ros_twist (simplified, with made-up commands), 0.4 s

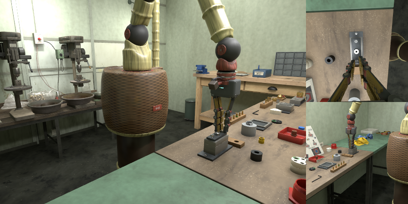R 590 -21 906, 1 0 -100, -100 -7 -1, 14. Base. Camera 963 -682 1174, -74 63 -23, 65 76 -1

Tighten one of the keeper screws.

twist: {linear: {x: -0.007, y: -0.004, z: -0.001}, angular: {x: -0.01, y: 0.01, z: 1.23}}
gripper: {position: 0.007}
cmd_vel: {linear: {x: 0.000, y: 0.000}, angular: {z: 0.000}}
